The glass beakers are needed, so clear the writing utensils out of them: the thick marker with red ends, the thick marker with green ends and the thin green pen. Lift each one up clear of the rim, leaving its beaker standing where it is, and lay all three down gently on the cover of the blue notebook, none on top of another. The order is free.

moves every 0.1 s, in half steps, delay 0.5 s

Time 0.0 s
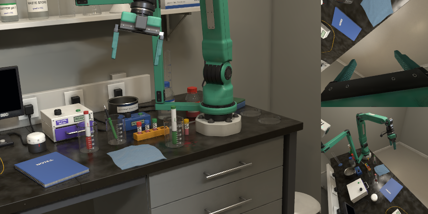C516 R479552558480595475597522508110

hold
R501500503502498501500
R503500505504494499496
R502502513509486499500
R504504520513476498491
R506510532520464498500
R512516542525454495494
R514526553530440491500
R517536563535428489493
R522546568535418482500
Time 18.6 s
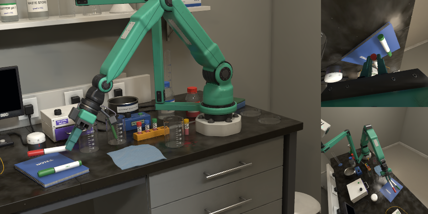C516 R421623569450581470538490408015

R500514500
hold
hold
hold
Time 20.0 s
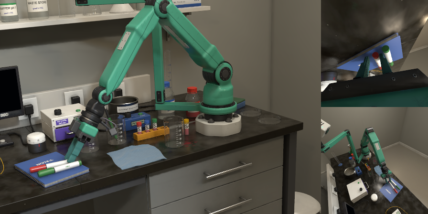C516 R421630569450582470540491409029

R500338506
R507350523499504502500
R515380549497508503500
R527420583496512505503
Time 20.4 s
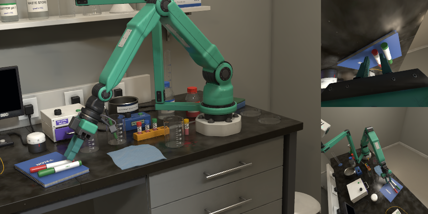C516 R421624569450582470540491409029

R540458616495518509500
R552482642494522511505
R566494652494524511500
R576496653494526513500
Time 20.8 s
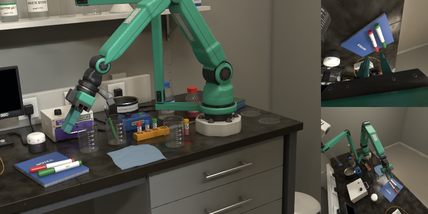C516 R422599571450581471539491409029

R583498652496526513500
R586502642496526513503
R585504627496524511500
R574510602497520509500
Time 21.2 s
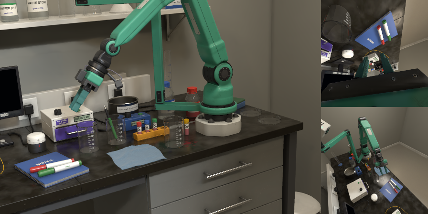C516 R428592589443578474531490405034

R558516574498516506500
R537520548499510504500
R519518525
R506512513
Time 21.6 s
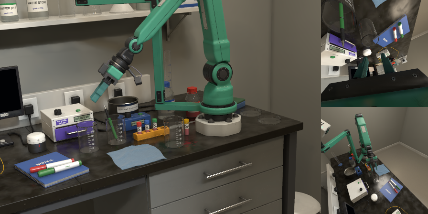C516 R443591614433572481516489402037

hold
hold
hold
hold
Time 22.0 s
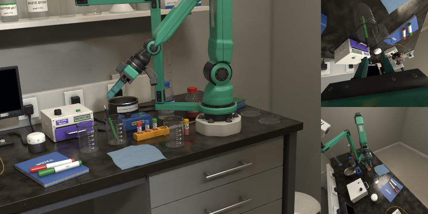C516 R451594623430570485510488401037

R496506499500500500491
R494516498
R488530498
R484544497
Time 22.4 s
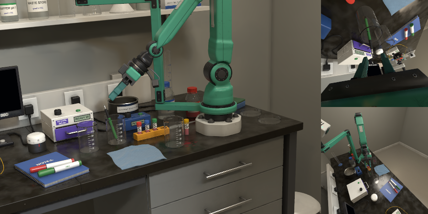C516 R451595624430569485509488401037

R480552496
R478554495
R482544496
R486534498500500500493
hold
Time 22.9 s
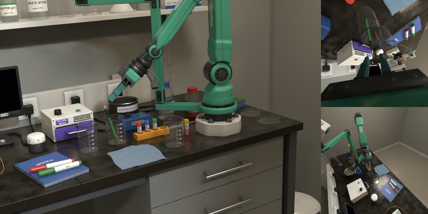C516 R450599624430569485509488401028

hold
hold
R500502500500500500479
hold
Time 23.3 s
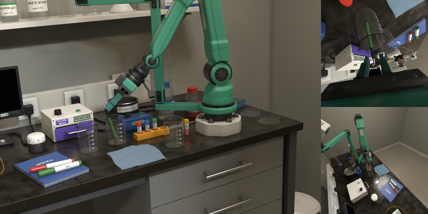C516 R447606623430569485509488401028

R500500500
hold
R500498500
R498490499
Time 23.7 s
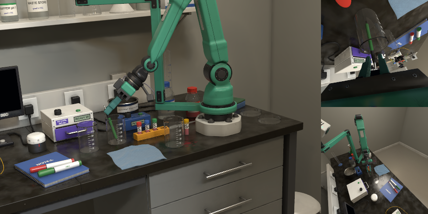C516 R446607623430569485509488401011

R496476499
R494454498
R492434497
R491414497
R488404498
R488402498
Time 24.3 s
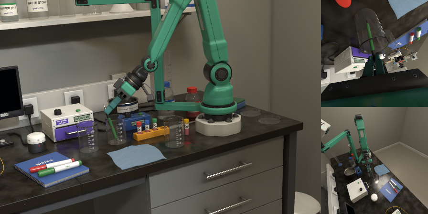C516 R446607623430569485509488401008

R488412498
R492432499
R494454498
R496474499
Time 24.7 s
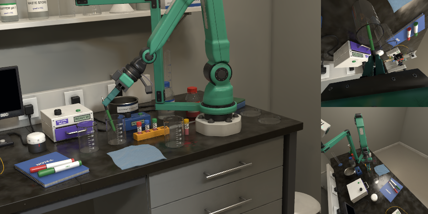C516 R445596623430570485509488401008

R498488499
hold
R500498500
hold
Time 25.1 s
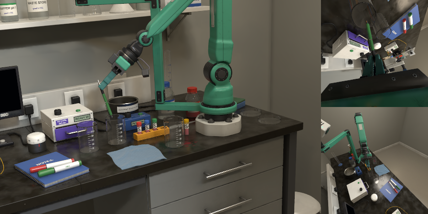C516 R443582623430570485509488401008

hold
R499500497496502499500
R495500496492506497500
R490500491487512496500
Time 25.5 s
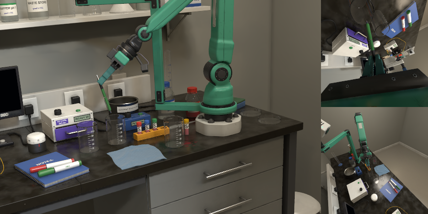C516 R443580623430570485509488401008

R485500487479518493500
R481502481470528488500
R477502475463536486500
R470502469454544481500
R464502463448552479500
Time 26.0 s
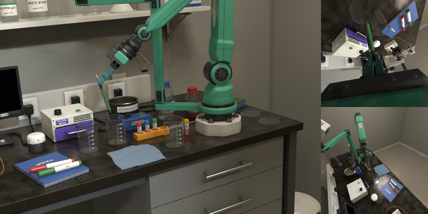C516 R442580622430570485505484401008

R459504457441560474500
R457508450438568471500
R456516448434572470500
R457522446435574468500
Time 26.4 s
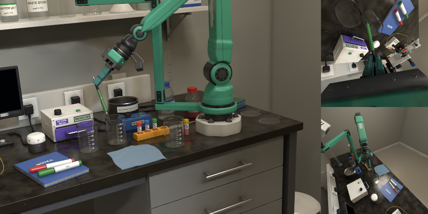C516 R438580618432572484487467407007

R457530444437576469500
R458538442439578467500
R459548440441580468500
R461556439441580468500
